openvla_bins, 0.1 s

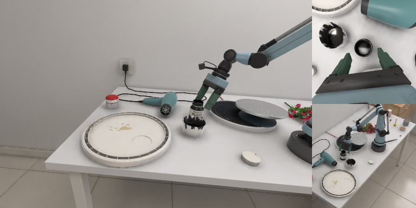R 208 -7 680, -43 85 29, -19 -40 90, 78. Camera 1085, 6 -92 -40

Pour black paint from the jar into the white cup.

122 135 130 128 128 128 212
